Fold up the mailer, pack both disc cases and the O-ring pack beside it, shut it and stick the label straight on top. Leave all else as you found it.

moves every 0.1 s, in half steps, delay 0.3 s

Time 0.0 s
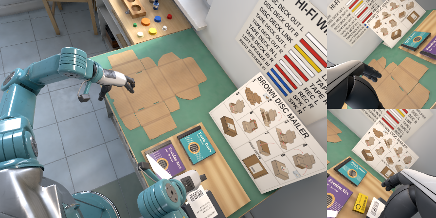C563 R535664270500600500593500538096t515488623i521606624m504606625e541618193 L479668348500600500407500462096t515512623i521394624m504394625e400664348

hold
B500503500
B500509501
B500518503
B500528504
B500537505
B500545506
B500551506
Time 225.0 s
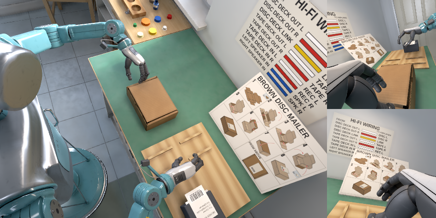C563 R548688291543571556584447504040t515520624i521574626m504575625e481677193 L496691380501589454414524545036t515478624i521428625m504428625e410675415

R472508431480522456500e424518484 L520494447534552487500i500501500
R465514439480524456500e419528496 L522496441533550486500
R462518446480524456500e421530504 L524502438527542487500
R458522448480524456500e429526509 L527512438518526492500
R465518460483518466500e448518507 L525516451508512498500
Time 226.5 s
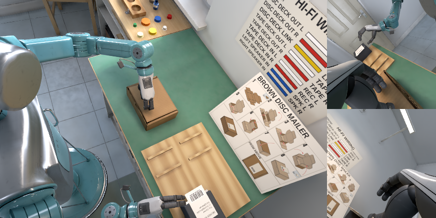C563 R537691259593534513534406505041t515519624i521575626m504575625e451684188 L506695355501600496465504594034t515477624i521429625m504429625e437670403

hold
hold
L500506500
Lt498499500
hold
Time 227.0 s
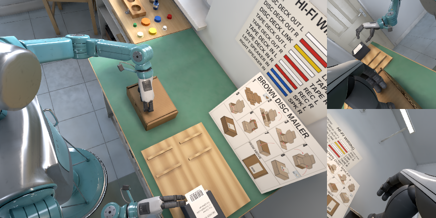C563 R537691259593534513534406505041t515519624i521575626m504575625e451684188 L506699355501600497465503594034t516477624i521429625m504429625e436671402

R509510504t500502500i500497499m500499500 L500494504
R525528511t500506499i500494499m500498499 L501472509
R537534516t500504500i500496500m500496500 L507454521t500499500i500501500
R541528516i500499500m500499500 L517450538t501495499i500504499m500501500
R539518517t500499500i500499500m500499500 L527456556t501498500i500503500m500504500
R536512514t500503500i500496500m500495500 L533460566t501497500i500502500m500501500
R532508512m500495500 L535464570t500500501m500501500
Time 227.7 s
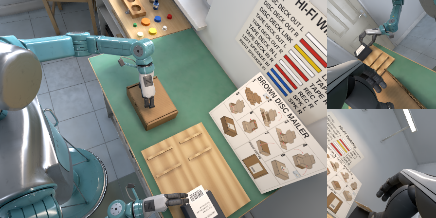C563 R544697262593534513534406504033t515523624i521570625m504572625e454689193 L508691360501600497465504594031t515475624i521430625m504429625e438666404

R529504511i500496500m500495500 L536466571
R524500509t500503500i500495500m500495500 L527474556t500496499i500503499m500502500
R512500505t500503500i500495500m500495500 L513488527t500499500i500499500m499500500
R505500501i500495500m500495500 Lt500495499i500502500m500501500
R503500501t500503500i500495500m500495500 L500500500t500501500i500500501m500502500
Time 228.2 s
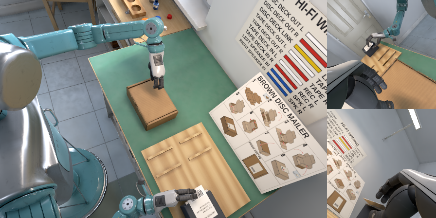C563 R552699265593534513534406505025t515526624i521565625m504566625e459693198 L516682377501600496465504594026t515473625i521433625m504431625e444656403

R503500501t500503500i500495500m500495500 Lt500498500i500501500m500501500
Rt500504500i500495500m500495500 Lt500502500m500502500
Rt500504500i500495500m500495500
Rt500504500i500495500m500495500 Lt500502500
Rt499504500i500494500m500495500
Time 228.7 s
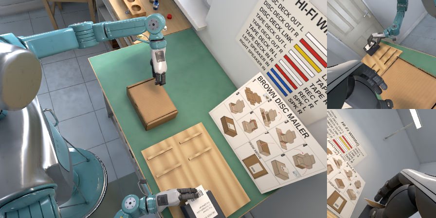C563 R553699266593534513534406505013t516530624i521557625m504558625e459693199 L517681378501600496465504594022t515470624i521434625m504433625e444655403

Rt499504501m500495500
Rt500504500i500499499m500500499
Rt500505500m500501499
Rt500506500
hold
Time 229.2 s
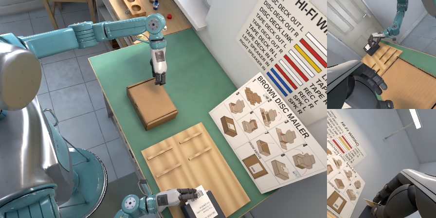C563 R553698265593534513534406504002t515535625i521552626m504553626e459693199 L517681378501600496465504594024t515472624i521434625m504434625e444655403

Rt500501500i500498500m500499500
Rt501504498i499495499m500497499
Rt501506497i499494498
Rt501507498i499493498m500496499 L500500493503500501500t500504500i500497500m500496500
Rt501507498 L501508458515500505500
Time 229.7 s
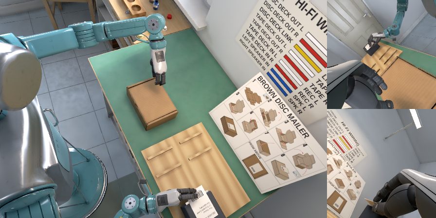C563 R553699265593534513534406505000t515539625i521554626m504555625e459693199 L517682378501600496465504594024t515472624i521434625m504434625e444655403

L503516417526500508500i500497500
L504518394532500512500t500505500i500495500m500496500
L503520392532500512500t500503500i500496500
L502520395532500512500t500506500i500494500m500494500
L501522398532500512500t500503500i500497500m500497500e546478427
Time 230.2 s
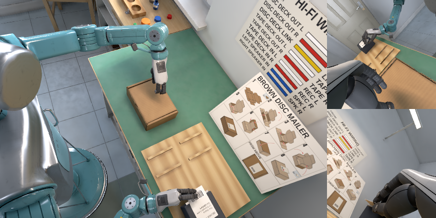C563 R553698265593534513534406505000t515540625i521552626m504553626e459693199 L517684364495599512465487593032t515477624i521430625m504430625e449655397

L502530407526500508500t500505500i500495500m500495500
L500538424517500506500e529490442
L499546454509500504500e514496469
L499546482e501500495
L495540503e494504513
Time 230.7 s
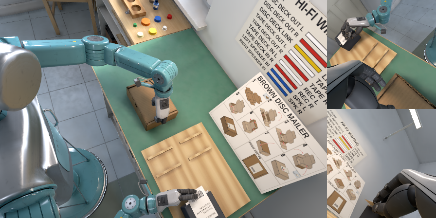C563 R553699265593534513534406504000t515540624i521552626m504553626e459693199 L517690341487593536468462587044t515482624i521424625m504424625e459651383

L490528515e490506522
L479514519500510500500
L470504520500522500500
L460500523500528500500
L457500525498530501500
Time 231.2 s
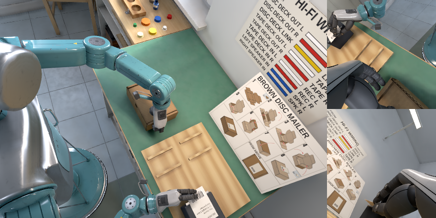C563 R554699265593534513534406504000t514540624i521552626m504553626e459693199 L515700340487591539470459586047t515484624i521421625m504422625e459652382

L455502526498532501500
L454502524500532500500i500502500
L457500522501528502500
L466500517501524502500
L481500511501514502500
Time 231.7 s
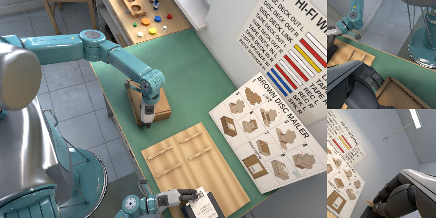C563 R554699265593534513534406504000t514540624i521552626m504553626e460693199 L504700345498592540495460591048t515484624i521421625m504422625e453654392

hold
hold
L500500500500500500500i500502500
Li500502501
hold
R499492503 L501490497i500501500
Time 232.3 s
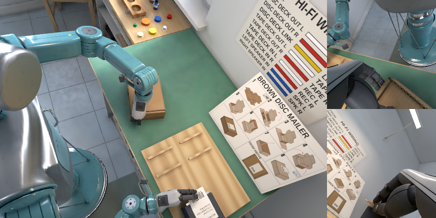C563 R554699265593534513534406504000t514540624i521552626m504553626e460693199 L500700348502591541506459591047t515484624i521422625m504422625e450655396

R502476496 L502472492
R504456491 L504452495497500499500t500499500i500503499
R505440488e514476476 L507442508496500500500t501495500i500505499m500501500
R503428494e518472476 L509448532491498501500t501494500m500502500
R500418500499498498500 L514462561482496501500t500496500i500502500m500505500
R486432524499488498500 L518476580473496502500t500497500i500502500
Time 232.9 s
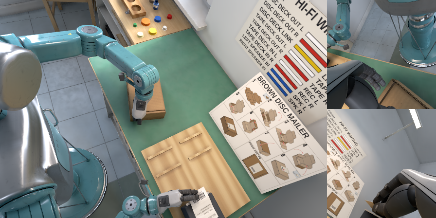C563 R554694264593535513534406505000t515540625i521552626m504552625e460691197 L500694347503592540506460591047t515484624i521424625m504422625e451652395

R464464562498476497500 L521484585470496501500t500498500m500505500
R451488588498468497500 L521486585470496501500t500497500i500503500m500504500
R446500598498464497500e512512514 L520486583470496501500t500497500i500503500m500504500
R444504599497462495500 L520486583470496501500t500497500i500503500m500504500
R444506599497460495500 L521486585472496500500t500497500i500503500m500504500
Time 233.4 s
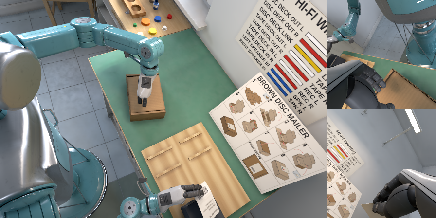C563 R549677272591534524532406510000t515540624i521551626m504552625e464687194 L504685364501598520503480598035t515478624i521429625m504428625e445650404

R445506601496460498500 L516488564479496500500t500499500i500499500m500500501
R445506601496462498500e522520534 L507494533491498501500t500495499i500502500m500501500
R447506600498462497500e524520537 L502498508498500501500t499501500i500499500
R447506597498462497500e524522542 Lt500497499i500501500m500502499
R451506595498462497500e523522544 Lt500500501m500501500
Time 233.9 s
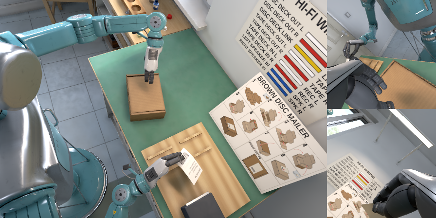C563 R535678297581532550525405521000t515540624i521551626m504552625e467691199 L509682382500600497499503600027t516475624i521432625m504433625e444649405

R452508592496464498500e523522549 Lt500499500
R452510590496466498500e524520551 Lt500496500i500503500m500501500
R452510590498466497500e525518555 Lt499500500i500500501m500501500
R453508591498464497500 Lt500499500i500499500
R453508591497464499500 Lt500502500i501500500m500499500
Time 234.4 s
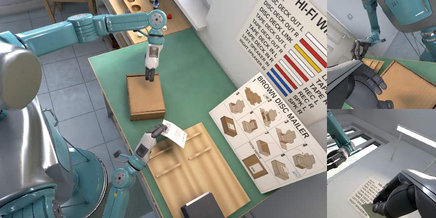C563 R519680325559531574512405530000t515540624i521551626m504552625e474698214 L509681383500600496500504600025t515472624i521433625m504434625e445648405

R452510590497466499500 Li500501500m500499500
R454508589498466497500
R455508590498466497500
R455508590496466498500
R464506569496474498500
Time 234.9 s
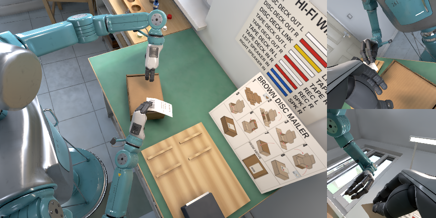C563 R507682348537531587501406533000t515540624i521551626m504552625e478702227 L509681383500600497499503600024t515472624i521433625m504434625e444648405

R482504533
R495500507500496500500 L499500498
hold
R502500499
hold
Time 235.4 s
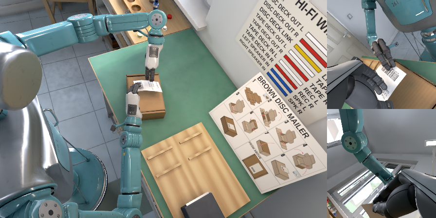C563 R496684367517532593491406534000t515540624i521551626m504552625e494694242 L509681383500600497499503600024t515473624i521434625m504433625e444648405

R501500497 L502502496
R503504494500508500500 L515508473
R505512488500514500500 L528518449500498500500e521502476
R503530489500512500500 L532524440e524504470
R502544496 L530528448500498500500
